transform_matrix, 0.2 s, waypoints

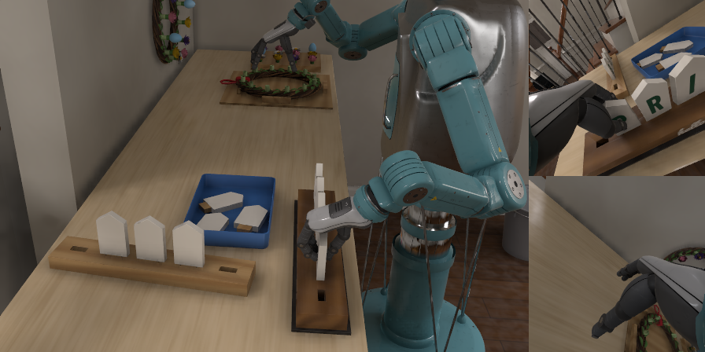R 478 -198 203, 0 0 -100, 100 0 0, 96, tips 15 -12 123, 21 106 124, 4 106 125. L 254 553 80, 10 -20 -97, -98 -21 -6, 7, tips 13 -35 124, 27 -56 126, 9 -57 125. Base. Camera 206 1412 658, 16 -88 -45, -98 -19 2
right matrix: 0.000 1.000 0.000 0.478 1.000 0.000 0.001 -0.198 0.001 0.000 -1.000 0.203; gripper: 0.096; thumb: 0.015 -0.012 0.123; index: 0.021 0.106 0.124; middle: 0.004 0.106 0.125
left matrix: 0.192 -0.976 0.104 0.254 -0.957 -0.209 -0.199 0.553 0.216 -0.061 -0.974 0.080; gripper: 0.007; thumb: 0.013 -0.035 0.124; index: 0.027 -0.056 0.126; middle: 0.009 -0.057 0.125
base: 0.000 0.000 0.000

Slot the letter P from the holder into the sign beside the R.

right matrix: -0.001 1.000 0.000 0.479 1.000 0.001 0.000 -0.197 0.000 0.000 -1.000 0.203
left matrix: 0.191 -0.977 0.095 0.254 -0.956 -0.207 -0.209 0.551 0.224 -0.051 -0.973 0.077; gripper: 0.008; thumb: 0.013 -0.033 0.124; index: 0.027 -0.057 0.126; middle: 0.008 -0.058 0.125
